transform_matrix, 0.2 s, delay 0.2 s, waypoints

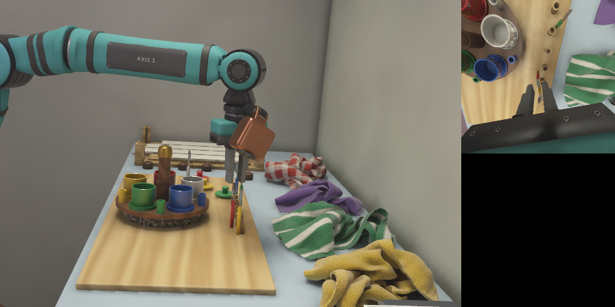R 830 -174 128, 0 0 -100, 91 42 0, 17. Camera 797 -1296 428, 2 98 -22, 100 0 7
matrix: -0.424 0.906 0.000 0.830 0.906 0.424 -0.003 -0.174 -0.003 -0.001 -1.000 0.128; gripper: 0.017

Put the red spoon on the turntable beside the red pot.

matrix: -0.424 0.906 -0.001 0.829 0.906 0.424 -0.003 -0.174 -0.002 -0.002 -1.000 0.087
